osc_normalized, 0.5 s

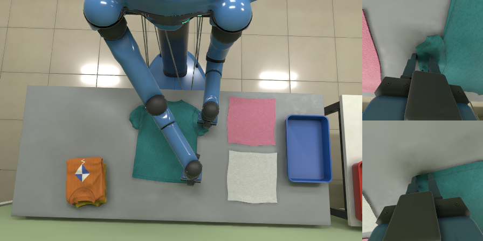R 659 112 20, 27 -2 -96, -9 -100 0, 28. L 367 185 18, 12 -1 -99, -9 -100 0, 34. Base. Camera 600 58 1452, -17 0 -99, -3 100 1

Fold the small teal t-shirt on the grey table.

[0.010, 0.000, -0.032, 0.000, 0.000, 0.000, 0.40, 0.000, 0.000, -0.007, 0.000, 0.000, 0.000, 0.28, 0.000, 0.000, 0.000]
